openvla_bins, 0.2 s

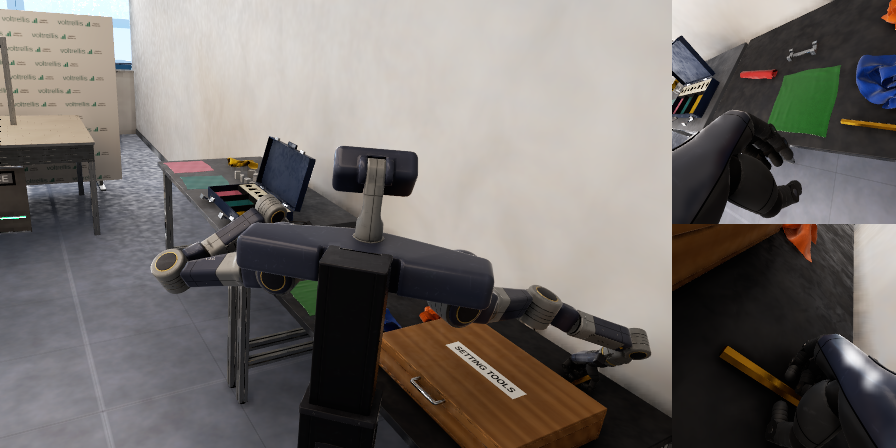R 719 478 1607, -8 93 35, -51 -34 79, 13, tips 17 27 106, 18 67 107, 6 43 74, -10 40 66, -21 39 60. L -140 122 1638, -8 93 35, -35 31 -89, 25, tips 15 -27 124, 21 -66 125, 4 -67 125, -13 -67 121, -28 -69 109. Base. Camera 1799, 8 -93 -35

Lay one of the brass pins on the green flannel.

128 128 128 128 128 128 15 128 130 128 128 126 128 128 128 128 128 128 128 128 128 128 128 128 128 128 128 128 66 128 128 128 128 128 128 128 128 128 128 128 128 128 128 128 128 128 128
